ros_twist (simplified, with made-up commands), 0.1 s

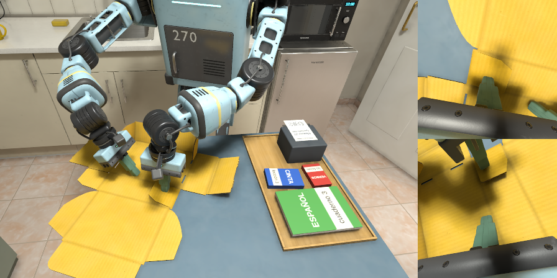R 553 -66 18, 1 51 -86, 98 -15 -8, 0. L 587 49 24, 6 -1 -100, 2 -100 1, 0. Base. Camera 1023 279 612, -74 -18 -64, -26 97 3

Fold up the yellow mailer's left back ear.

right_twist: {linear: {x: 0.000, y: 0.000, z: 0.000}, angular: {x: 0.00, y: 0.00, z: 0.00}}
right_gripper: {position: 0.000}
left_twist: {linear: {x: 0.004, y: 0.003, z: -0.003}, angular: {x: 0.00, y: 0.00, z: 0.00}}
left_gripper: {position: 0.000}
cmd_vel: {linear: {x: 0.000, y: 0.000}, angular: {z: 0.00}}
